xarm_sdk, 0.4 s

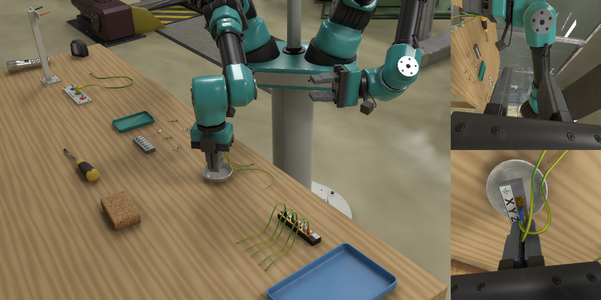R 843 -69 868, 0 0 -100, 0 100 0, 4. L 701 163 1018, 41 -91 5, -6 3 100, 34. Camera 1874 280 1574, -81 -25 -53, -26 96 -6
right.set_servo_cartesian([842.9, -69.4, 867.6, -179.7, 0.1, 179.9])
right.set_gripper_position(32)
left.set_servo_cartesian([700.6, 162.8, 1017.5, 87.0, -2.4, 24.1])
left.set_gripper_position(310)

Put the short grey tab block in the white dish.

right.set_servo_cartesian([842.8, -69.4, 858.8, -179.7, 0.0, 179.9])
right.set_gripper_position(0)
